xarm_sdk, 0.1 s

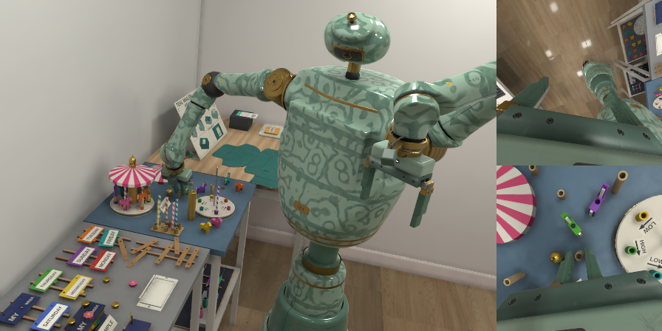R 149 -617 35, -32 -19 -93, -49 87 -1, 21. L 300 350 502, 0 0 -100, 0 -100 0, 110. Base. Camera 1086 779 948, -61 -67 -42, -76 64 11
right.set_servo_cartesian([149.4, -617.0, 35.0, -179.7, -21.9, -150.6])
right.set_gripper_position(166)
left.set_servo_cartesian([299.8, 350.1, 502.4, -179.9, 0.0, 0.0])
left.set_gripper_position(850)
base.move(0.0, 0.0, 0.0)

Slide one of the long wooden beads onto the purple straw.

right.set_servo_cartesian([149.5, -617.2, 35.1, -179.6, -21.8, -150.7])
right.set_gripper_position(150)
left.set_servo_cartesian([299.7, 350.4, 502.6, -180.0, 0.0, 0.0])
base.move(0.1, 0.0, 0.0)
